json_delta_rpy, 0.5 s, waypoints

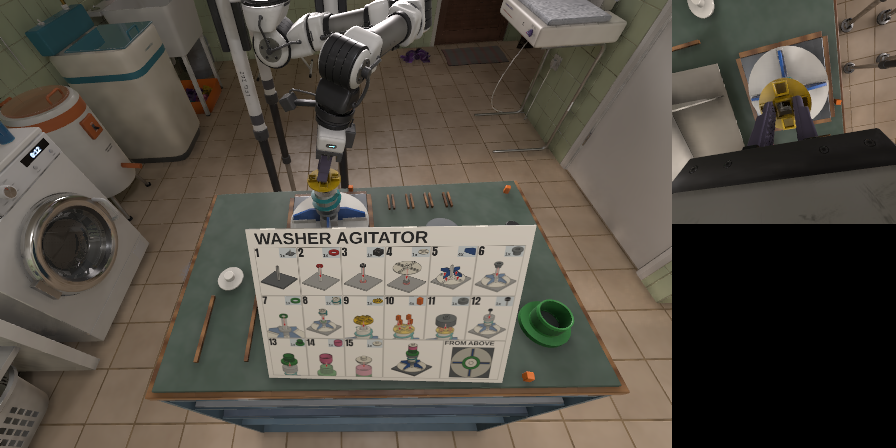R 661 129 200, 0 -25 -97, -100 0 0, 24. Base. Camera 1147 185 627, -62 -5 -78, 0 100 -7

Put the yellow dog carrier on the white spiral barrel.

{"arm": {"position": {"x": -0.7, "y": 0.1, "z": -21.5}, "rotation": {"roll": -0.5, "pitch": 0.1, "yaw": 0.0}, "grip": 0.01}, "base": {"forward": 0.0, "left": 0.2, "turn_left": 0.0}}
